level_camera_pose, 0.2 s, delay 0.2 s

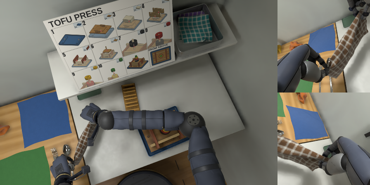R -209 992 175, 0 100 0, -87 0 48, 0, tips 16 39 123, 16 54 125, 7 44 66, -10 42 59, -21 41 53. L -290 994 -15, 8 99 6, 63 0 -78, 0, tips 15 -39 123, 16 -54 124, 7 -44 66, -10 -42 58, -21 -41 53. Base. Camera 1180, 1 96 30, 100 -1 0
R448748294500600500413500548000t500500500i500500500m500500500r500500500l500500500 L427749246508599506563500422000t500500500i500500500m500500500r500500500l500500500 B500500500

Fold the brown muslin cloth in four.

R448748294500600500412500548000t500503499i500497499 L427749246508599506563500423000t500497499i501503499r500500499
